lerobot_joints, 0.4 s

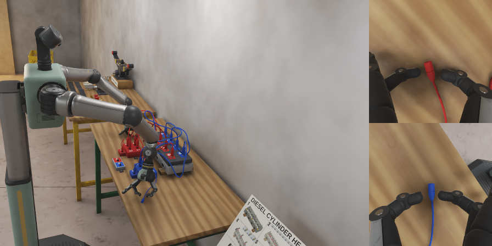R joints 88 31 -131 82 -71 2 -7, 470 -363 31, -23 -34 -91, -85 52 2, 24, tips 0 -22 129, 23 103 129, 0 20 131, -23 103 129. L joints 80 38 -122 67 -47 -13 -106, 637 411 4, 24 24 -94, 66 -75 -2, 31, tips 0 25 129, 23 -98 133, 0 -23 131, -23 -102 130. Torso joints 883. Base. Camera 12 -1651 1026, 42 82 -38, 90 -42 9
{"right_j1.pos": 87.7, "right_j2.pos": 31.4, "right_j3.pos": -131.4, "right_j4.pos": 82.5, "right_j5.pos": -71.4, "right_j6.pos": 1.6, "right_j7.pos": -7.0, "right_grip.pos": 19, "right_thumb_x.pos": 0.0, "right_thumb_y.pos": -21.7, "right_thumb_z.pos": 129.0, "right_index_x.pos": 23.0, "right_index_y.pos": 102.7, "right_index_z.pos": 129.0, "right_middle_x.pos": 0.0, "right_middle_y.pos": 19.9, "right_middle_z.pos": 130.8, "right_ring_x.pos": -23.0, "right_ring_y.pos": 102.5, "right_ring_z.pos": 128.9, "left_j1.pos": 80.1, "left_j2.pos": 37.9, "left_j3.pos": -122.3, "left_j4.pos": 66.5, "left_j5.pos": -47.0, "left_j6.pos": -12.8, "left_j7.pos": -105.9, "left_grip.pos": 25, "left_thumb_x.pos": 0.0, "left_thumb_y.pos": 25.5, "left_thumb_z.pos": 128.8, "left_index_x.pos": 23.0, "left_index_y.pos": -97.8, "left_index_z.pos": 133.3, "left_middle_x.pos": 0.0, "left_middle_y.pos": -23.5, "left_middle_z.pos": 130.5, "left_ring_x.pos": -23.0, "left_ring_y.pos": -101.7, "left_ring_z.pos": 130.0, "t1.pos": 883.0, "forward.pos": 0.0, "left.pos": 0.0, "turn_left.pos": 0.0}

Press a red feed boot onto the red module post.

{"right_j1.pos": 87.7, "right_j2.pos": 31.3, "right_j3.pos": -131.4, "right_j4.pos": 82.4, "right_j5.pos": -71.5, "right_j6.pos": 1.7, "right_j7.pos": -6.9, "right_grip.pos": 19, "right_thumb_x.pos": 0.0, "right_thumb_y.pos": -22.1, "right_thumb_z.pos": 129.5, "right_index_x.pos": 23.0, "right_index_y.pos": 102.9, "right_index_z.pos": 129.5, "right_middle_x.pos": 0.0, "right_middle_y.pos": 20.2, "right_middle_z.pos": 130.9, "right_ring_x.pos": -23.0, "right_ring_y.pos": 102.8, "right_ring_z.pos": 128.5, "left_j1.pos": 79.4, "left_j2.pos": 37.9, "left_j3.pos": -122.4, "left_j4.pos": 66.1, "left_j5.pos": -45.9, "left_j6.pos": -12.8, "left_j7.pos": -106.2, "left_grip.pos": 19, "left_thumb_x.pos": 0.0, "left_thumb_y.pos": 20.3, "left_thumb_z.pos": 128.5, "left_index_x.pos": 23.0, "left_index_y.pos": -102.4, "left_index_z.pos": 128.7, "left_middle_x.pos": 0.0, "left_middle_y.pos": -18.5, "left_middle_z.pos": 130.5, "left_ring_x.pos": -23.0, "left_ring_y.pos": -102.5, "left_ring_z.pos": 128.2, "t1.pos": 882.6, "forward.pos": -0.1, "left.pos": 0.0, "turn_left.pos": 0.0}
